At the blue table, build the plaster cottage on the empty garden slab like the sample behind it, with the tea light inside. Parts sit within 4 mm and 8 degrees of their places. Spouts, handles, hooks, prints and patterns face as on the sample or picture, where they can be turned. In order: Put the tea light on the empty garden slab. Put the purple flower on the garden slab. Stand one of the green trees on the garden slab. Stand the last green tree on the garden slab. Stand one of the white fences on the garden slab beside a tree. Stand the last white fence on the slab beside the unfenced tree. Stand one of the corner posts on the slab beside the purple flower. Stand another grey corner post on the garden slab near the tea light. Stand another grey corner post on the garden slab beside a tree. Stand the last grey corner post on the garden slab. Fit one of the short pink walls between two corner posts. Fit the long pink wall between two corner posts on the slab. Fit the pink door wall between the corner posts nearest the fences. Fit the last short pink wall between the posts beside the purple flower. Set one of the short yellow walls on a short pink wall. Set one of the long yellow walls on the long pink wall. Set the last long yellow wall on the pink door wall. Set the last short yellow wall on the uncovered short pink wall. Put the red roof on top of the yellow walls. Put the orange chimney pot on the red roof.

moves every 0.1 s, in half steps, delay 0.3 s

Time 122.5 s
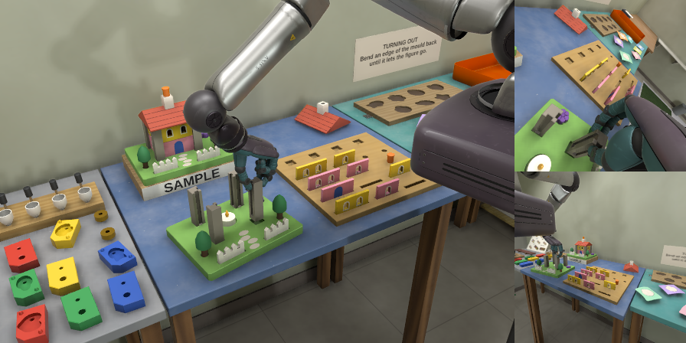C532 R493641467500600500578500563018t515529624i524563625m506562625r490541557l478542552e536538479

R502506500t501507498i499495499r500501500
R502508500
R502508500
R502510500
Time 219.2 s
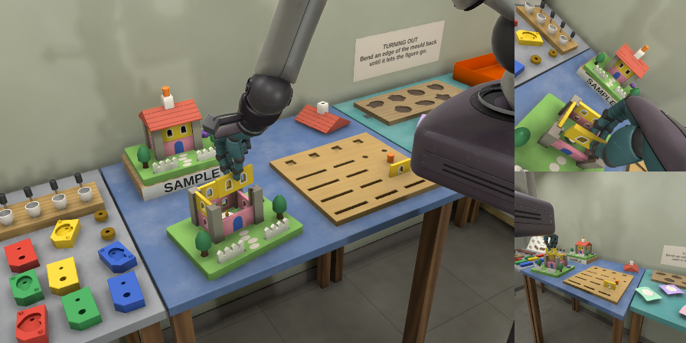C532 R482630459500600500441500581004t515536625i524554626m506556625r490541559l479541553e533496433

hold
hold
R504500496502508500500
R504504494506514500500
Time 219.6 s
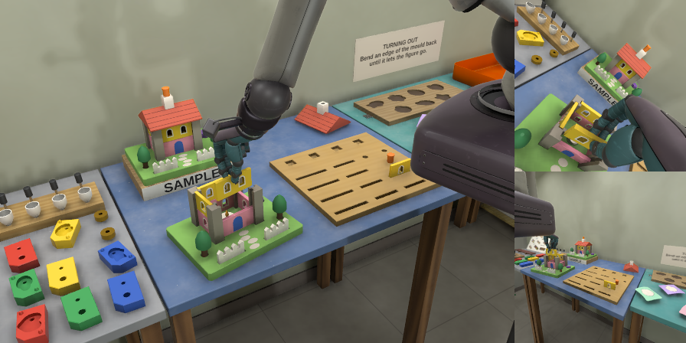C532 R481632459500600500441499581004t515536625i524554626m506556625r490541559l479541553e532498435

R504506494
R504506496
R504506500
R504504500
R504506500
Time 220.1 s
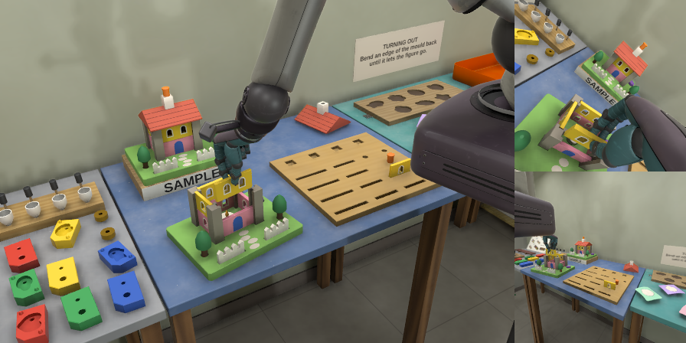C532 R481632459500600502445498583004t515536625i524554626m506556625r490541559l479541553e531499433

R504506500
R504506500
R504506500
R504506500
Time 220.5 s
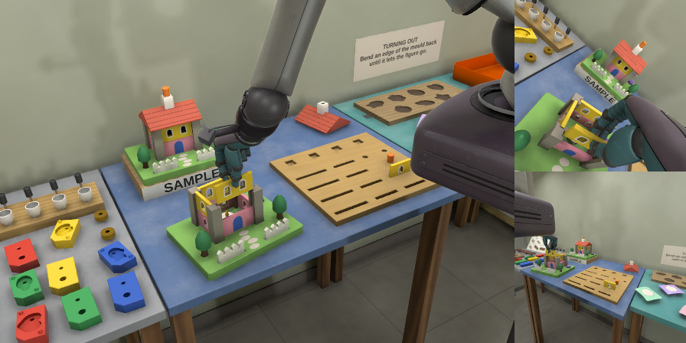C532 R481634458500600503446497584004t515536625i524554626m506556625r490541559l479541553e530500433

R502506500
R502504500
hold
hold
